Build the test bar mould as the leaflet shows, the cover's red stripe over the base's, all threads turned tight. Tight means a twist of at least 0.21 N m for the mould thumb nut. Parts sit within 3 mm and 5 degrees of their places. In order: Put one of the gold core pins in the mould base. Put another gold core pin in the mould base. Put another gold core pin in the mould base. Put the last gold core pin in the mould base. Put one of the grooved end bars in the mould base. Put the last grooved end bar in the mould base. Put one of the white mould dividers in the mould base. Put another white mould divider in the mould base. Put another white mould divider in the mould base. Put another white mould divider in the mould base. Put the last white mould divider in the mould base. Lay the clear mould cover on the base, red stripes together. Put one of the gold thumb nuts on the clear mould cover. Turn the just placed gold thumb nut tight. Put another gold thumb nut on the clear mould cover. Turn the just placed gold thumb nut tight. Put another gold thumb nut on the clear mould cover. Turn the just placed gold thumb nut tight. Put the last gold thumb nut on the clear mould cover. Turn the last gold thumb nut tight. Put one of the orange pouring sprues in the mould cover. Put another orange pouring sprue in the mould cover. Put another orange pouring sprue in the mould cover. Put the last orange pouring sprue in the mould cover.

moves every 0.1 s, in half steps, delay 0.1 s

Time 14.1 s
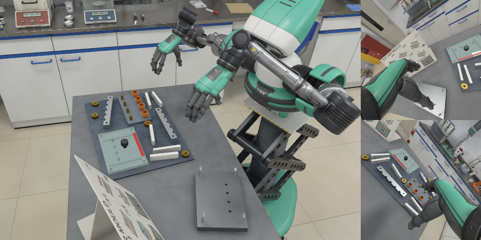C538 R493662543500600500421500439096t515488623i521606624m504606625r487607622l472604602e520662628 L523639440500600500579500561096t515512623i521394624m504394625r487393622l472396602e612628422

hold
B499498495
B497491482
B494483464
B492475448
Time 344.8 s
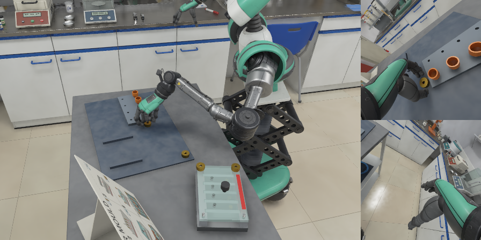C538 R512662667500600500400500502096t515488623i521606624m504606625r487607622l472604602e586662716 L472706507500600500592500539039t515480624i523426625m506426625r490460566l479461559e563676468

L502510501
hold
L500502500
hold
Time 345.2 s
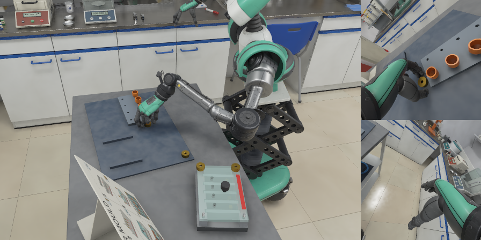C538 R512662667500600500400500502096t515488623i521606624m504606625r487607622l472604602e586662716 L472708507500600500592500539039t515480624i523426625m506426625r490460566l479461559e564676468

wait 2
Lt500495500i500504500m500505500
Lt500490500i500510500m500510500
Lt501488498i500505500m500505499r500500499
Lt502476492i499511497m499511496r500500497l501499498
Lt504467487i498515495m499515494
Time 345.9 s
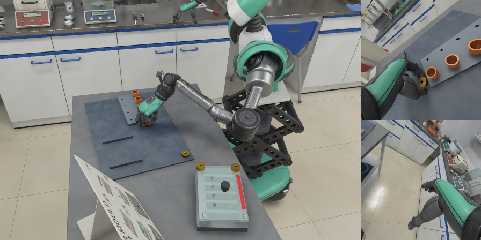C538 R512662667500600500400500502096t515488623i521606624m504606625r487607622l472604602e586662716 L472708507500600500592500539023t515471624i523433625m506433625r490460565l479461559e563676468

Lt503471489i498516495m499516494r500500497l501500497
Li498516495m500516493r500500497l500500498
Lr500500497l500500498
Lt502475490i499514496m500514495r500500497l500500498
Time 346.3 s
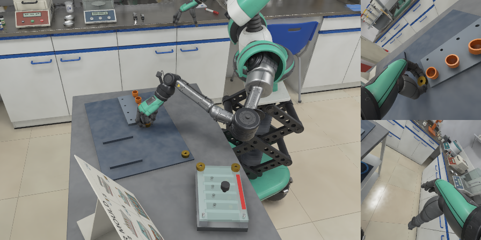C538 R512662667500600500400500502096t515488623i521606624m504606625r487607622l472604602e586662716 L472708507500600500592500539019t516469623i523435625m506434624r490460561l479461556e563676468

Lt501477491i499512496m500513495r500500497l501499498
Lt501478492i498511497m500512496l500499498
Lt501481493i498509497m500510496r500499498l502502502
hold
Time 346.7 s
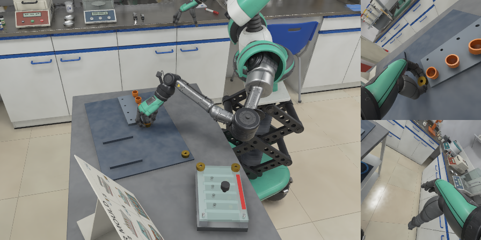C538 R512662667500600500400500502096t515488623i521606624m504606625r487607622l472604602e586662716 L472708507500600500592500539020t515469624i524435625m506434625r490460558l479460553e563676468

hold
Ll502502503
Li499510497
Lm500511496l501502503
hold
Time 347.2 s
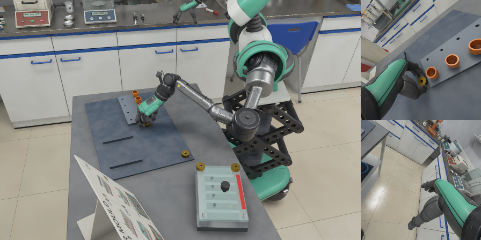C538 R512662667500600500400500502096t515488623i521606624m504606625r487607622l472604602e586662716 L472708507500600500592500539020t515469623i524435625m506434625r490459558l481464558e563676468

hold
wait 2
L502488501
L503474499
L504462491500496500500
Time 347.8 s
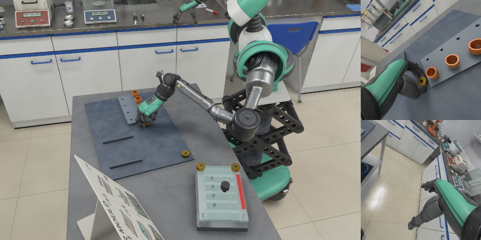C538 R512662667500600500400500502096t515488623i521606624m504606625r487607622l472604602e586662716 L472707507500600500592500539020t515469623i524435625m507434625r490459558l481465559e563676468

L510458476500492500500
L521460450500482500500
L533466427500476500500
L540472411500470500500
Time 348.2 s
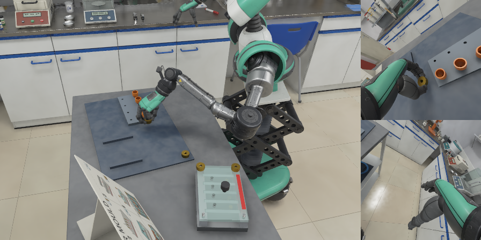C538 R512662667500600500400500502096t515488623i521606624m504606625r487607622l472604602e586662716 L475699500500600500588500547020t515469623i524435625m507434625r490459558l481465559e568670464

L544476403498468499500
L544478402498466499500
L544478402500466500500e566376493
L546480402500466500500
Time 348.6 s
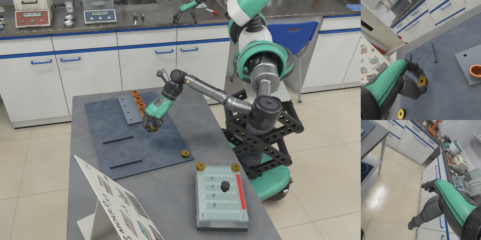C538 R512662667500600500400500502096t515488623i521606624m504606625r487607622l472604602e586662716 L483695481500600499576500565020t515469623i524435625m507434625r490459558l481465559e581648460

L547482400500464500500
L545484400500464500500
L545484400500466500500
L544486402501466498500
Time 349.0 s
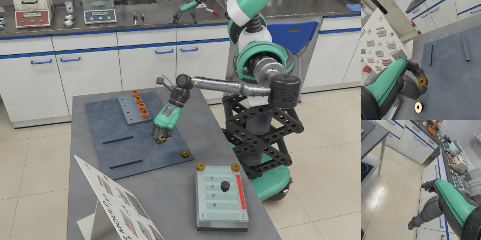C538 R512662667500600500400500502096t515488623i521606624m504606625r487607622l472604602e586663716 L491692463500600500560500580020t515469623i524435625m507434625r490459558l481465559e589635462

L544486402499466497500
L544488402498466499500
L545488400498466499500
L545490400500464500500
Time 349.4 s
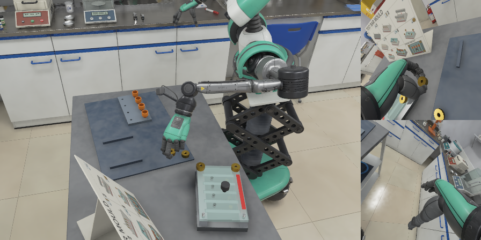C538 R512662667500600500400500502096t515488623i521606624m504606625r487607622l472604602e586663716 L501689441500600500536500593020t515469623i524435625m507434625r490459558l481465559e595628465

L545492400500464500500
L544492402500466500500
L544492402498466499500
L546494402498466499500
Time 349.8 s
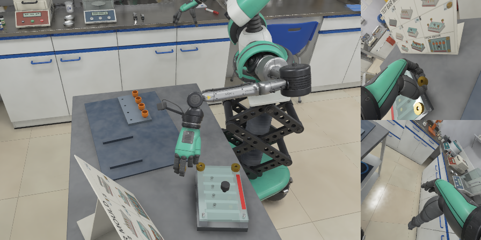C538 R512662667500600500400500502096t515488623i521606624m504606625r487607622l472604602e586663716 L510687420500600501513499599020t515469623i524435625m507434625r490459558l481465559e595628465

L547498400498464499500
L544500402498466499500
L542502407498468499500
L536506420498472499500
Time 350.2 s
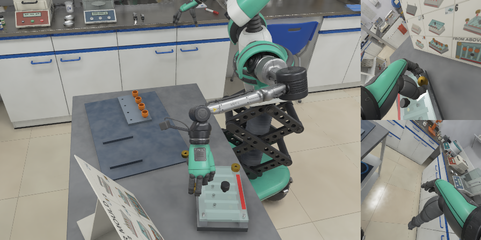C538 R512662667500600500400500502096t515488623i521606624m504606625r487607622l472604602e586663716 L518687400500600501489499599020t515469623i524435625m507434625r490459558l481465559e591632463

L529512436498478499500
L517520460498486499500
L508524482
L502516494499498502500
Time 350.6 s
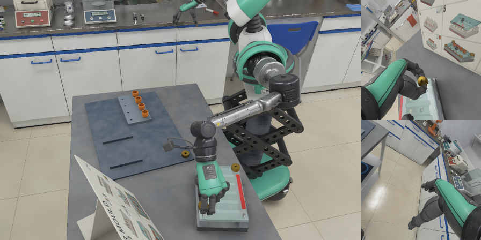C538 R512662667500600500400500502096t515488623i521606624m504606625r487607622l472604602e586663716 L523690388501600501475500597020t515469623i524435625m507434625r490459558l481465559e587637462

hold
L500500500
L500498500498500499500
L500500500
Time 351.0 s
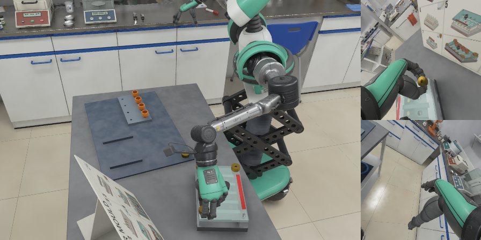C538 R512662667500600500400500502096t515488623i521606624m504606625r487607622l472604602e586663716 L523692388500600500475500597020t515469623i524435625m507434625r490459558l481465559e587638462

hold
hold
L499502502501498498500
L499504502
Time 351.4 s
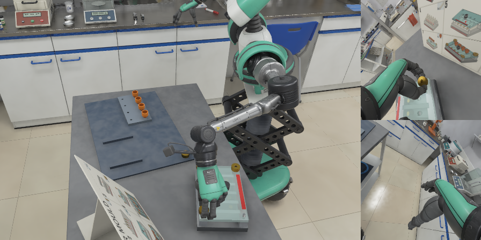C538 R512662667500600500400500502096t515488623i521606624m504606625r487607622l472604602e586662716 L523692388500600500475500597020t515469623i524435625m507434625r490459558l481465559e587638461

L500508500
L500508500
L502510501
L501508503
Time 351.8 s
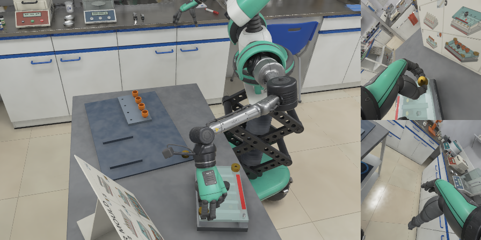C538 R512662667500600500400500502096t515488623i521606624m504606625r487607622l472604602e586663716 L523693388501600500474500596020t515469623i524435625m507434625r490459558l481465559e587638461

L500504500
hold
L500500500502500501500
hold
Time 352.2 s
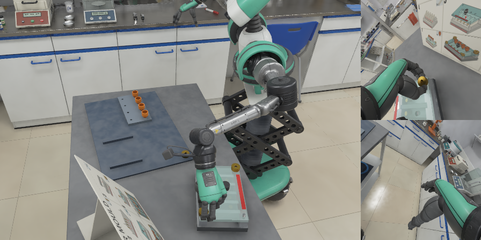C538 R512662667500600500400500502096t515488623i521606624m504606625r487607622l472604602e586663716 L523694388501600500474500596020t515470624i524435625m507434625r490459558l481465559e587639461

hold
Lt501485495i499507498m500508497l500499500
Lt500495498i500502499m500503499l500499500
Lt500501500i500499500m500499500l501500500
Lt500501500i500499500m500499500l501501500
Lt500501500i500498500m500498500
Lt500502500i500498500m500498500
Lt500507500i500494500m500494500r500500501l500499500
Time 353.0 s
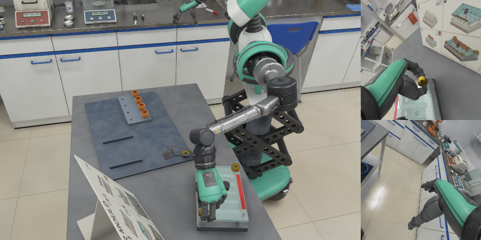C538 R512662667500600500400500502096t515488623i521606624m504606625r487607622l472604602e586663716 L523694388501600501474499596025t515472624i524433625m507432625r490459557l480465558e587639461

Lt500508500i500493500m500494500r500500503l499497501
Lt500506501i499496501r500501504
Li499498501l500497501
Lm499500500r500500502
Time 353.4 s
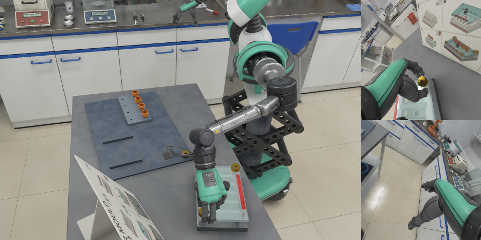C538 R512662667500600500400500502096t515488623i521606624m504606625r487607622l472604602e586663716 L523694388501600501474499597039t515480624i524426625m507426625r491460561l479463559e587639461

Lr500500502l500499500
hold
Lr500500502
Lr500500502
hold
L510498491494500499500r499500502
L527498477485502496500
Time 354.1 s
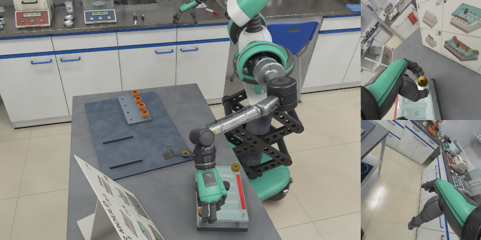C538 R512662667500600500400500502096t515488623i521606624m504606625r487607622l472604602e586663716 L523694388501600501474500597040t515480625i523426626m506426625r491460565l479461559e587638461

L535496465482502497500
L532498461488500497500
L514496456
L488498451t502491499
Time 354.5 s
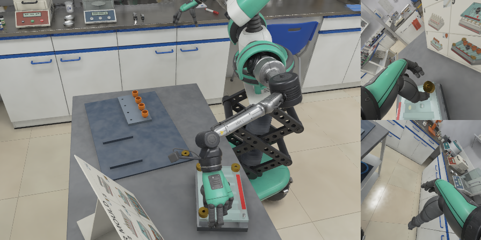C538 R513662668500600500400500502096t515488623i521606624m504606625r487607622l472604602e586663716 L529694382503600491475509596047t512488625i523426626m506426625r490460566l479461560e588637462

L467502464t505490499
L453506493t508492500
L457504519t505498500
L475500537t504502501
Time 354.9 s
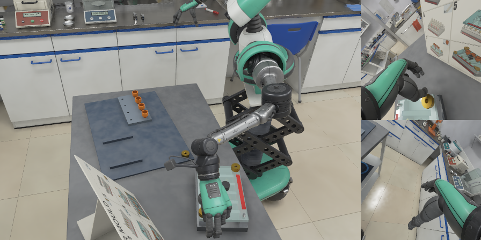C538 R512662667500600500400500502096t515488623i521606624m504606625r487607622l472604602e586663716 L523694377503600492475509596034t515475624i523426626m506426625r490460566l479461560e581648460

L500498541t502503501
L517500536t500504501
L529502523t497505500
L536502507t493506500
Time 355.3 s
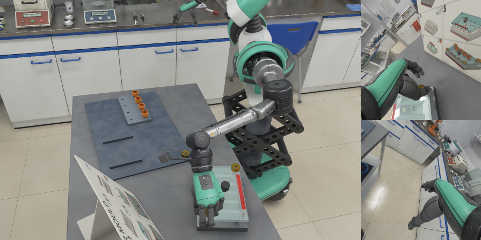C538 R512662667500600500400500502096t515488623i521606624m504606625r487607622l472604602e586662716 L522694384503600490474510596036t523477624i523426626m506426625r490460566l479461560e586638461

L540500489t491504500
L537500470t490499500
L519498456t491492499
L491498450t495488499
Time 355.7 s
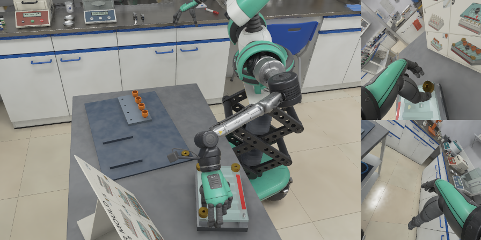C538 R512662668500600500400500502096t515488623i521606624m504606625r487607622l472604602e586663716 L529694382503600491474509596050t513490625i523426626m506426625r490460566l479461560e588637462

L467502466t500488499
L451504492t505491500
L455502518t507496501
L473502537t507502501e505478504
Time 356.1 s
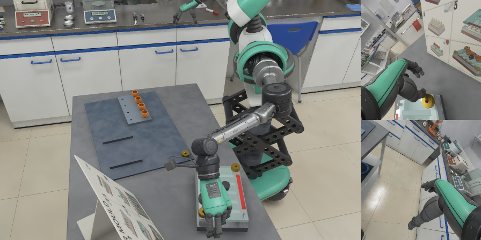C538 R513662667500600500400500502096t515488623i521606624m504606625r487607622l472604602e586663716 L524694376503600491475509596034t508475623i523426626m506426625r490460566l479461560e582646460

L497502542t506507502
L516502539t502510502
L530504526t497512502
L538504508t493512501
